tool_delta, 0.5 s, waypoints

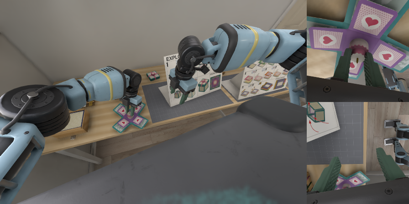R 112 363 311, 0 100 0, 46 0 -89, 64. L -135 502 306, -16 94 -31, 88 0 -48, 23. Base. Head -22 53. Camera 1365, 0 80 61, 100 0 0

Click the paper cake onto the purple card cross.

R500500500 L502499507500500500497 B500500500 E500499
